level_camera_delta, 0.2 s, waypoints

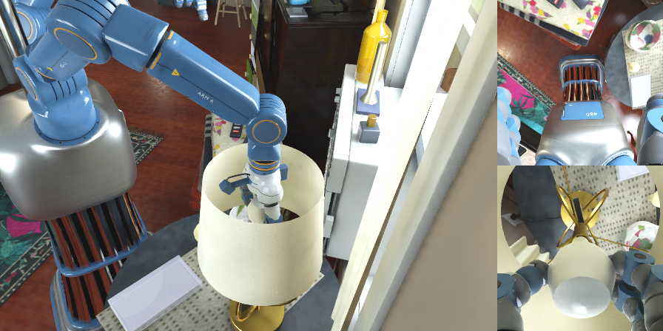R 34 563 535, 0 100 0, -38 0 93, 50, tips 0 -37 116, 15 36 117, -16 36 117. L -158 334 1115, 0 100 0, 51 0 -86, 115, tips 0 72 116, 15 -71 117, -15 -71 117. Camera 1001, 1 64 77, 100 -1 0

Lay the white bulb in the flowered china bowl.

R501496501500461500485t500509498i500491498m501492498 L500500500
